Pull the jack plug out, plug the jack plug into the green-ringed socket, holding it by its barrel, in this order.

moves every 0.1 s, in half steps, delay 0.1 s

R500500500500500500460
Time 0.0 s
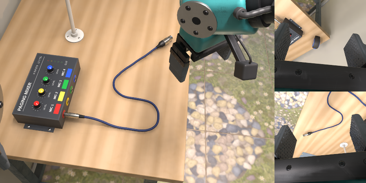C558 R531610336500600500415500448094 L441604279500600501415500447094

R489506501501496502460
R472518502503490505460
R448532503505482511460
R427544505507474514461
R416550505506470517500
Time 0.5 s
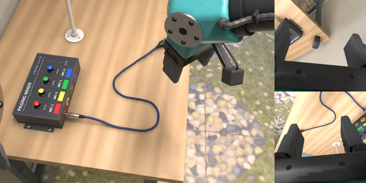C558 R520617337492600503422496437055 L441604279500600501415500447094

R414552506507470519500
R414552506509470518500
R413552504509470518500
R413550504507470519500
R413550504507470519500
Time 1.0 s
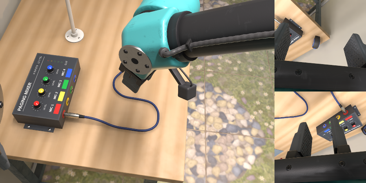C558 R499629338477597505442491419034 L441604279500600501415500447094

R414552506508470521500
R415554504508470521500
R419556504509470518500
R421560503509470518500
R432560502506472517500
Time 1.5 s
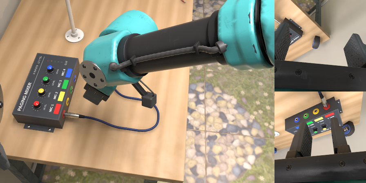C558 R474646339458591502471489405034 L441604279500600501415500447094

R445558500505476515500
R462546500506482513500
R478536500504488509500
R491522500503492505500
hold
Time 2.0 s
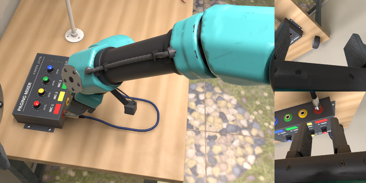C558 R465657339450587499487491401034 L441604279500600501415500447094

hold
R499502498500500500490
R496514500
R494528501
R490546503500502500500
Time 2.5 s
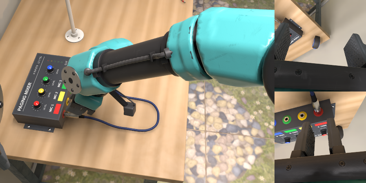C558 R465660339450586499488492401024 L441604279500600501415500447094

R487556502
R489554501
R492542502
R494530501
R496520500
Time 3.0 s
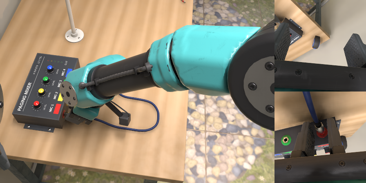C558 R462672340450586499487492401024 L441604279500600501415500447094

hold
hold
R500500500
hold
R500500500500500500476
hold
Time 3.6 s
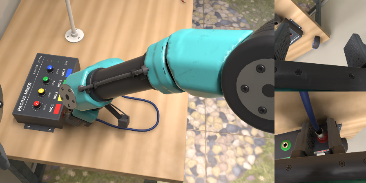C558 R462674339450586499487492401022 L441604279500600501415500447094

hold
hold
hold
hold
hold
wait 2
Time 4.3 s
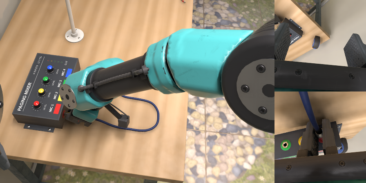C558 R462674339450586499487492401011 L441604279500600501415500447094

R506500499
R513500498
R522500496
R529500495
R533500495
R535500494 L500500500
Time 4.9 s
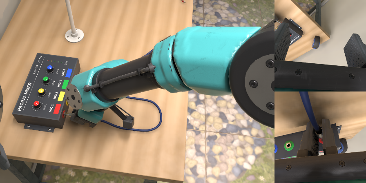C558 R465674339449586500487492401011 L441604279500600501415500447094

R531500496
R526500498
R520500513 L500500500
R515500531
R508500549
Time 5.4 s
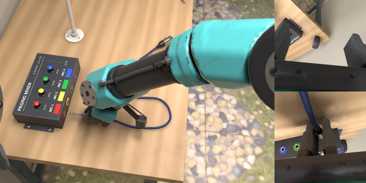C558 R473674341450586499487492401011 L441604279500600501415500447094

R503500561
R500500560
R499500552
R499500538
R499500525
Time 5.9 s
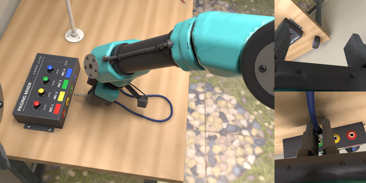C558 R473674355450586499487492401011 L441604279500600501415500447094

R499498512
R500500504
hold
R500500500
hold
R496498500
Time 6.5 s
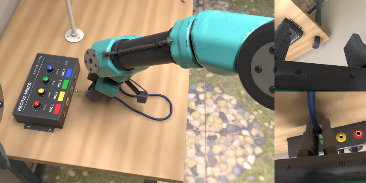C558 R473674357450586499487492401011 L441604279500600501415500447094

R492498502
R487500502
R485500501
R483500502
R481500502
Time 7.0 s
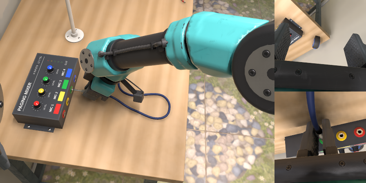C558 R470674358450587499487492401011 L441604279500600501415500447094

R479500503
R479498502
R479498502
R479500503
R475500503
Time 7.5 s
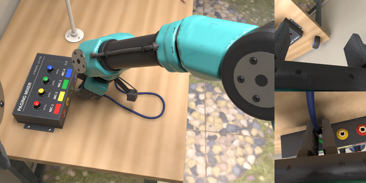C558 R466674358450587499487491401011 L441604279500600501415500447094

R477500502
R483500502
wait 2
R496500502501502502500
R503500501
hold
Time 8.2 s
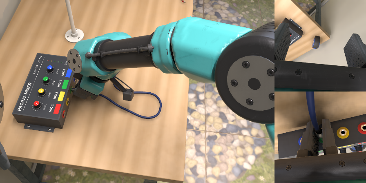C558 R464674358450587499487491401011 L441604279500600501415500447094

hold
R500498500500500500514 L500500500
hold
hold
R502502499 L500500500
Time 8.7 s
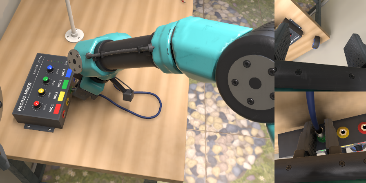C558 R464674358450586500486492401022 L441604279500600501415500447094

R502498499
R507480501
R516460501
R526438503
R530424503
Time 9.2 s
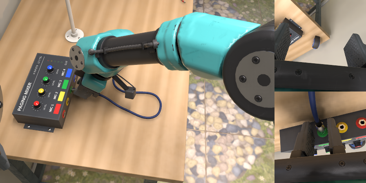C558 R466670358450586500486492401025 L441604279500600501415500447094

R532418502
R532418502
R528430502
R521448501
R512472501
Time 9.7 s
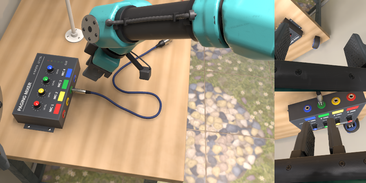C558 R474649359450586500486492401025 L441604279500600501415500447094

hold
hold
hold
hold
hold
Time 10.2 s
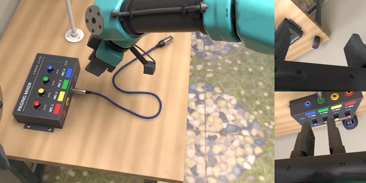C558 R476645359450586500486492401025 L441604279500600501415500447094

hold
hold
hold
hold
hold
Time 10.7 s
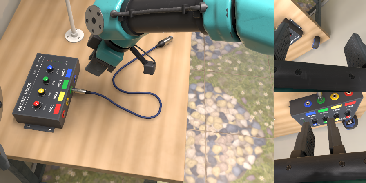C558 R476645359450586500486492401025 L441604279500600501415500447094

done
